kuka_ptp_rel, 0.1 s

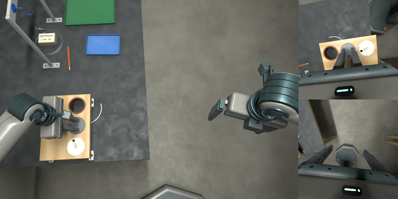R joints 119 10 -88 90 -61 97 -98, 521 42 294, 0 0 -100, 0 -100 0, 128. L joints 36 102 -36 113 110 -79 -56, 405 549 94, 8 -21 -97, -94 -33 0, 24. Torso joints 554. Camera 322 245 986, 27 7 -96, 28 -96 0

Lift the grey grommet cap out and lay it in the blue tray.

L: PTP_REL {A1 0.00, A2 0.02, A3 -0.05, A4 -0.04, A5 0.00, A6 0.03, A7 -0.07}
L: GRIP(0.2)
